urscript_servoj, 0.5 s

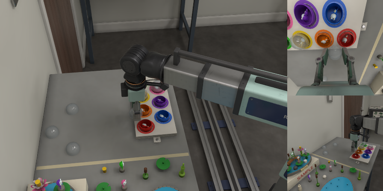R joints 74 87 83 84 0 -87 -33, 222 -603 57, 0 0 -100, 65 76 0, 41. Torso joints 624. Base. Camera 720 -101 861, -51 -48 -72, -68 73 0
servoj([1.2938, 1.5227, 0.083, 0.084, 0.0021, -1.5181, -0.5809])
rq_move(145)
set_torso([0.624])
set_base([0.000, 0.000, 0.0000])

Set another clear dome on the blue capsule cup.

servoj([1.3843, 1.5150, 0.045, 0.046, -0.0020, -1.5145, -0.6708])
rq_move(158)
